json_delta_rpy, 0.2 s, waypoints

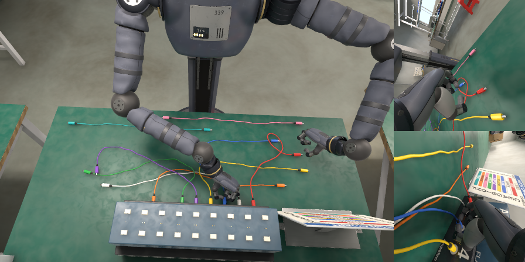R 570 77 836, 66 -8 -75, 3 100 -8, 2, tips 19 35 107, 20 58 108, 6 45 63, -10 44 56, -23 42 51. L 365 379 881, 8 -41 -91, 98 18 0, 10, tips 18 -29 106, 18 -65 108, 6 -43 74, -10 -41 65, -22 -39 59. Base. Camera 791 -37 1760, -49 1 -87, -2 100 2

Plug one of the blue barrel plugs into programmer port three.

{"right": {"position": {"x": 4.0, "y": -0.6, "z": 0.3}, "rotation": {"roll": 0.1, "pitch": -0.1, "yaw": -0.1}, "grip": 0.00, "thumb": {"thumb_x": 1.5, "thumb_y": 11.6, "thumb_z": -6.1}, "index": {"index_x": 1.2, "index_y": -11.0, "index_z": -6.9}, "middle": {"middle_x": 0.0, "middle_y": 0.0, "middle_z": 0.1}, "ring": {"ring_x": 0.5, "ring_y": -1.3, "ring_z": -0.2}, "little": {"little_x": 0.9, "little_y": 0.1, "little_z": -0.7}}, "left": {"position": {"x": 0.2, "y": -0.5, "z": -0.5}, "grip": 0.11, "thumb": {"thumb_x": -0.1, "thumb_y": -0.3, "thumb_z": 0.1}, "index": {"index_x": 0.8, "index_y": 0.3, "index_z": -0.1}, "middle": {"middle_x": 0.0, "middle_y": 0.1, "middle_z": 0.0}, "ring": {"ring_x": 0.0, "ring_y": 0.1, "ring_z": -0.7}, "little": {"little_x": 0.7, "little_y": -0.2, "little_z": -0.4}}}
